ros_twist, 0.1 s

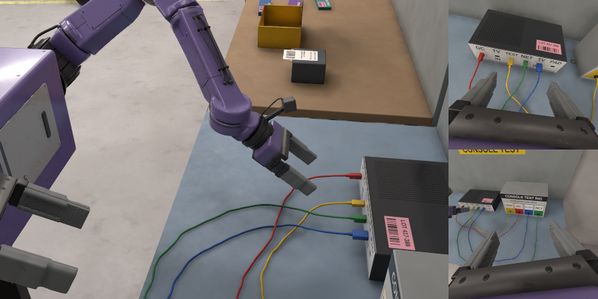R 369 -347 1261, 85 17 -50, 26 -96 11, 94. L 641 138 1012, 78 -1 -62, -1 -100 0, 94. Base. Camera 590 -698 1647, -12 81 -57, 99 14 -1

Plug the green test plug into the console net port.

right_twist: {linear: {x: 0.000, y: 0.000, z: 0.000}, angular: {x: 0.00, y: 0.00, z: 0.00}}
right_gripper: {position: 0.094}
left_twist: {linear: {x: -0.003, y: -0.003, z: 0.006}, angular: {x: 0.00, y: 0.00, z: 0.00}}
left_gripper: {position: 0.094}
cmd_vel: {linear: {x: 0.000, y: 0.000}, angular: {z: 0.00}}
